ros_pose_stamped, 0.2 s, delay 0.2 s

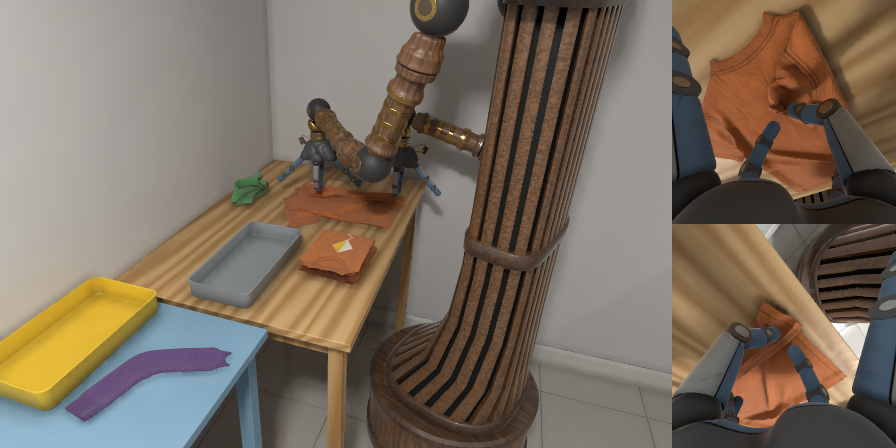R 368 -119 854, 0 0 -100, -38 92 0, 23, tips 0 -21 179, 146 0 157, 0 21 179, -146 0 157. L 617 31 856, 0 -1 -100, 52 -85 1, 22, tips 0 21 179, 145 0 158, 0 -21 179, -146 0 158. Base. Camera -483 1291 1580, 55 -69 -47, -77 -63 2
right_pose: {position: {x: 0.3681, y: -0.1194, z: 0.8536}, orientation: {x: -0.196, y: 0.981, z: 0.001, w: 0.002}}
right_gripper: {position: 0.0225}
right_thumb: {thumb_x: 0.0000, thumb_y: -0.0210, thumb_z: 0.1794}
right_index: {index_x: 0.1462, index_y: 0.0000, index_z: 0.1575}
right_middle: {middle_x: 0.0003, middle_y: 0.0212, middle_z: 0.1788}
right_ring: {ring_x: -0.1456, ring_y: 0.0001, ring_z: 0.1573}
left_pose: {position: {x: 0.6166, y: 0.0309, z: 0.8563}, orientation: {x: 0.962, y: 0.273, z: -0.001, w: 0.003}}
left_gripper: {position: 0.0223}
left_thumb: {thumb_x: 0.0000, thumb_y: 0.0209, thumb_z: 0.1793}
left_index: {index_x: 0.1451, index_y: -0.0001, index_z: 0.1585}
left_middle: {middle_x: 0.0005, middle_y: -0.0210, middle_z: 0.1785}
left_ring: {ring_x: -0.1456, ring_y: 0.0001, ring_z: 0.1579}
base: {forward: 0.0000, left: 0.0000, turn_left: 0.000}

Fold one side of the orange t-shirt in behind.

right_pose: {position: {x: 0.3686, y: -0.1188, z: 0.8651}, orientation: {x: -0.196, y: 0.981, z: 0.001, w: 0.001}}
right_thumb: {thumb_x: 0.0000, thumb_y: -0.0213, thumb_z: 0.1784}
right_index: {index_x: 0.1459, index_y: 0.0000, index_z: 0.1579}
right_middle: {middle_x: 0.0003, middle_y: 0.0213, middle_z: 0.1787}
right_ring: {ring_x: -0.1458, ring_y: 0.0001, ring_z: 0.1572}
left_pose: {position: {x: 0.6174, y: 0.0301, z: 0.8692}, orientation: {x: 0.962, y: 0.273, z: -0.002, w: 0.002}}
left_index: {index_x: 0.1459, index_y: -0.0001, index_z: 0.1579}
left_middle: {middle_x: 0.0005, middle_y: -0.0212, middle_z: 0.1785}
left_ring: {ring_x: -0.1460, ring_y: 0.0001, ring_z: 0.1575}
base: {forward: -0.0001, left: 0.0000, turn_left: 0.000}
